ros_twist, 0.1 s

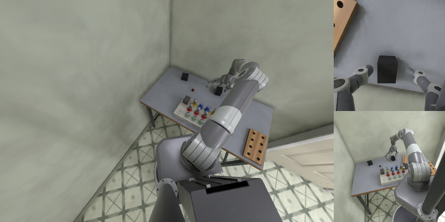R 621 -473 897, 5 3 -100, 48 87 5, 74, tips 0 -50 176, 30 125 157, 0 47 178, -30 125 157. Camera 6 145 1728, 48 -7 -88, -16 -99 0

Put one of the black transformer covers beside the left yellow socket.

twist: {linear: {x: 0.020, y: -0.010, z: -0.023}, angular: {x: 0.00, y: 0.00, z: 0.00}}
gripper: {position: 0.074}
thumb: {thumb_x: 0.000, thumb_y: 0.000, thumb_z: 0.000}
index: {index_x: 0.000, index_y: 0.000, index_z: 0.000}
middle: {middle_x: 0.000, middle_y: 0.000, middle_z: 0.000}
ring: {ring_x: 0.000, ring_y: 0.000, ring_z: 0.000}
